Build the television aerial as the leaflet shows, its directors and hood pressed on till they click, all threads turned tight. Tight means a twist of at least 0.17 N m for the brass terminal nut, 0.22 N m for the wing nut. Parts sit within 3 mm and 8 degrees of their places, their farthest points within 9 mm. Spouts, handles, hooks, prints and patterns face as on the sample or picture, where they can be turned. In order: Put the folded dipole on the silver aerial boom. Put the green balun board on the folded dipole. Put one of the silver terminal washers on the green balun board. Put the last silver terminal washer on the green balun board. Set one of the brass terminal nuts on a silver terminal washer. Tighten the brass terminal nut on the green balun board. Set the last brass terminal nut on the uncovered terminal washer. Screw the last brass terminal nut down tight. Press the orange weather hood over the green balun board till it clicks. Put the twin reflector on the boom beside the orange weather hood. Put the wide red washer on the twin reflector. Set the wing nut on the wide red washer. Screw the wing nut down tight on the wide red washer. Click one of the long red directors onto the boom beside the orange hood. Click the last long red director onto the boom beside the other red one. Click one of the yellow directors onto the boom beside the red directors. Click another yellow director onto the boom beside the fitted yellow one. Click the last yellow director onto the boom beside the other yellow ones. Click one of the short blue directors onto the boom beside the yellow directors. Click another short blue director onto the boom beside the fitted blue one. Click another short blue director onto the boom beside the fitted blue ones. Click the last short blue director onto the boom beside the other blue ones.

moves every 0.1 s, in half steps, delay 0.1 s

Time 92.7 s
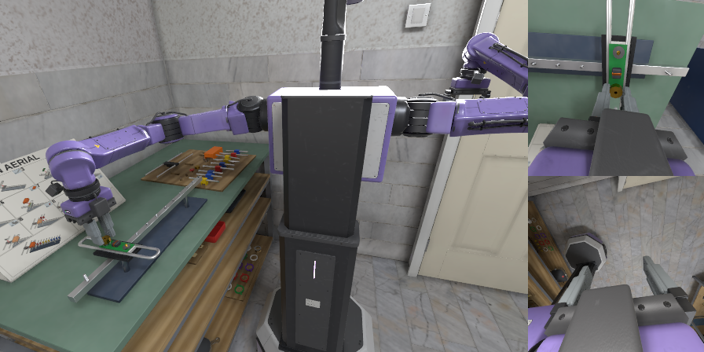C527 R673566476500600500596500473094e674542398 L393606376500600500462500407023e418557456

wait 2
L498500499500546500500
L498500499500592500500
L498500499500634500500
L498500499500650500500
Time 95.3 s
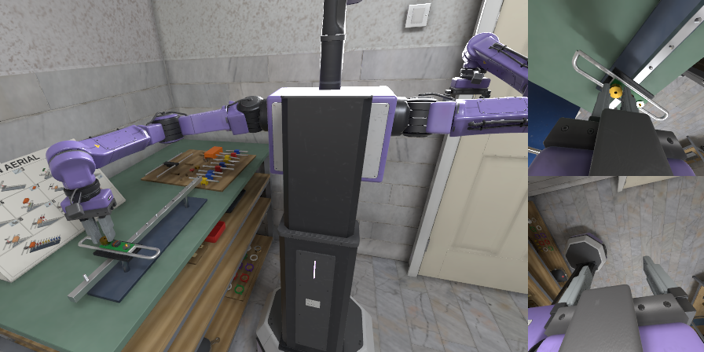C527 R673566476500600500596500473094e674542398 L393606376500600500599500515026e418557456

hold
hold
hold
hold
L500500500500454500500
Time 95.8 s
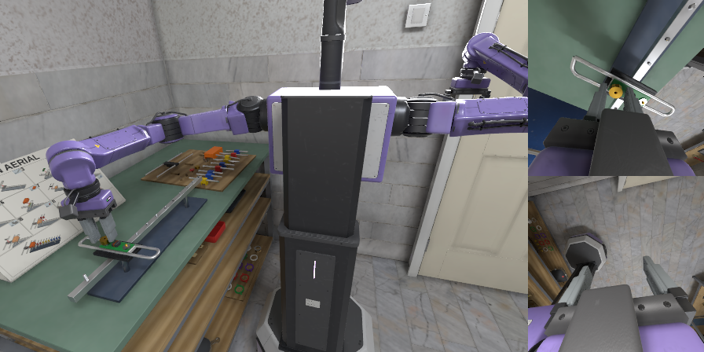C527 R673566476500600500596500473094e674542398 L393606376500600500600500507033e418557457

L500500500500408500500
L500500500500368500500
L500500500500350500500e500496500
L500500500500346500500
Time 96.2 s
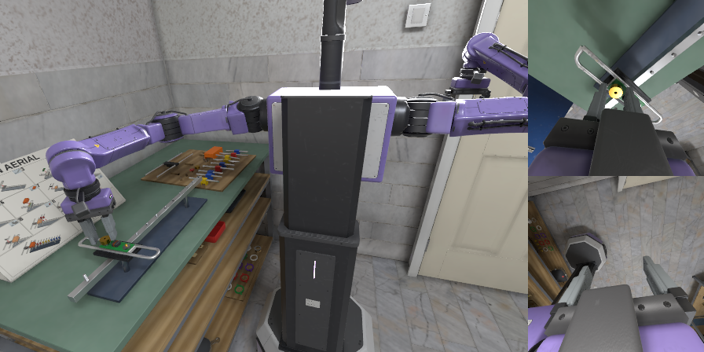C527 R673566476500600500596500473094e674542398 L393606376500600500591500541033e418556457

L500500500500344500500
L500500500500342500500
L500498500500342500500
L500498500500342500500e501498498
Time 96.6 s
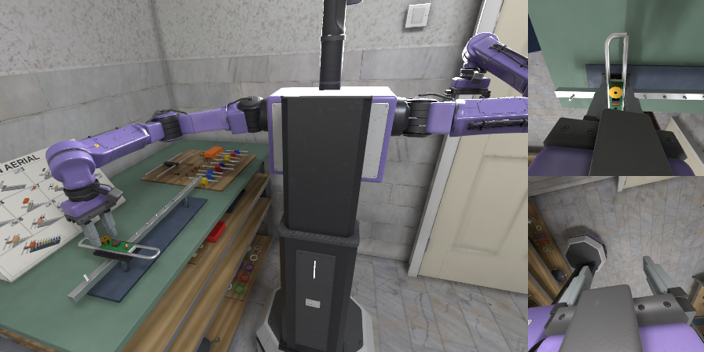C527 R673566476500600500596500473094e674543398 L393606376500600500532500595033e417555457

L500500500500344500500
L502500501500344500500
L500502500500342500500
L500500500500342500500
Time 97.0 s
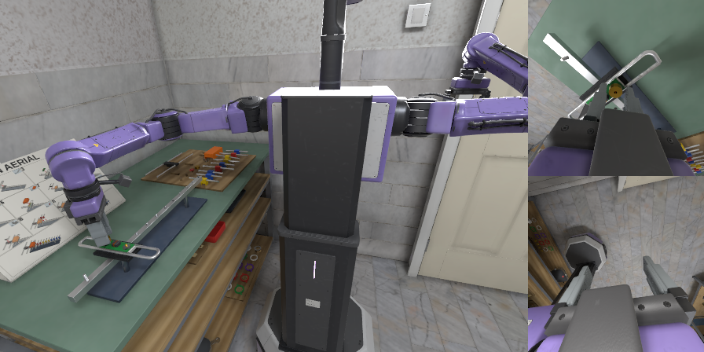C527 R673566476500600500596500473094e674542398 L393606376500600500451500587033e417554457

L500500500500342500500
L500500500500344500500e501496503
L500500500500344500500
L500500500500344500500
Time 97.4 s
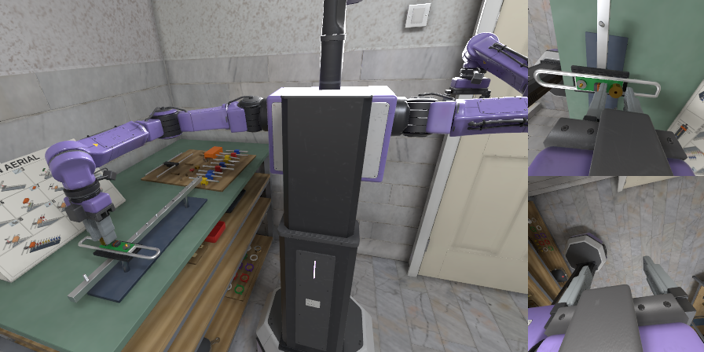C527 R673566476500600500596500473094e674542398 L393606376500600500402500522033e417552457

L500500500500342500500
L500498500500342500500e502498501
L500498500500348500500
L500500500500380500500
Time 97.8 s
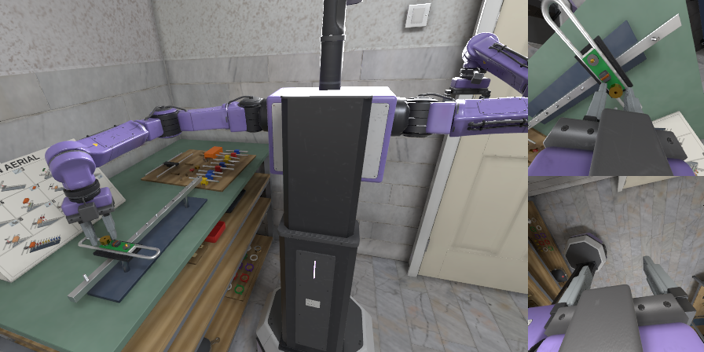C527 R673566476500600500596500473094e674543398 L393606376500600500418500442033e417552456

L500500500500418500500
L500500500500456500500
hold
hold
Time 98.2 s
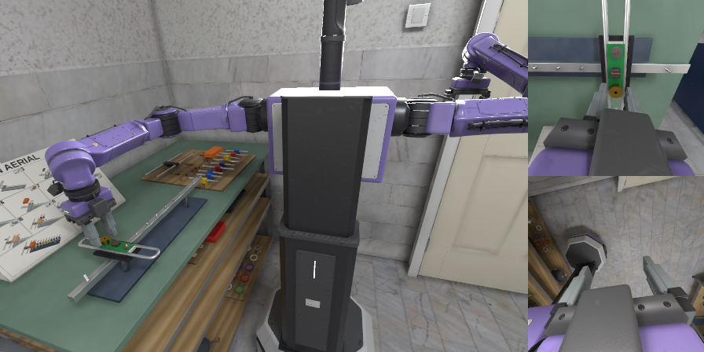C527 R673566476500600500596500473094e674543398 L393606376500600501460500409033e417552456

L500500500500498500467
hold
hold
hold
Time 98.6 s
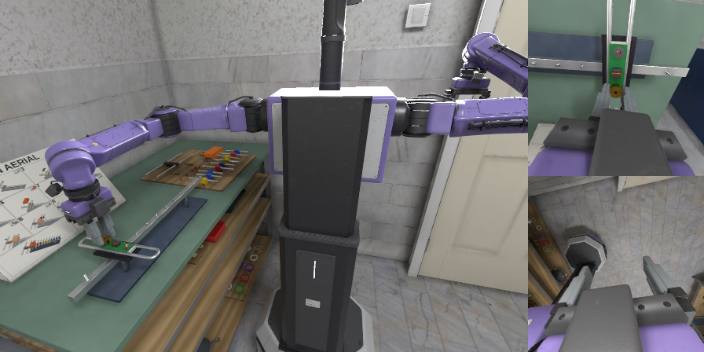C527 R673566476500600500596500473094e674543398 L393606376500600501463501407023e417551456

L500500500500508500500
L500500500500546500500
L500500500500592500500
L500500500500630500500
Re501500498 L500500500500648500500e501510503
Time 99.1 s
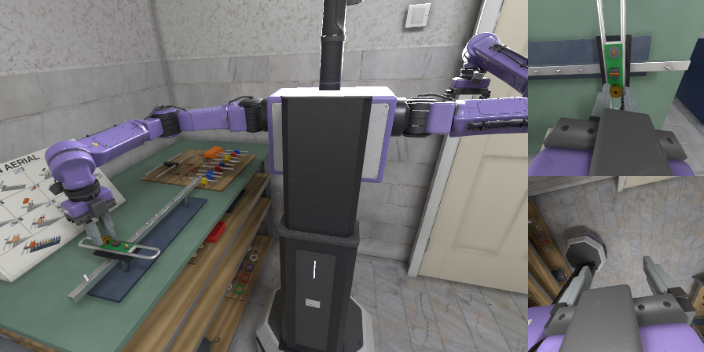C527 R673566476500600500596500473094e674543398 L393606376500600500447500415023e417551456

L499500502500654500500
L499500502500656500500
L499500502500658500500
L500500500500658500500
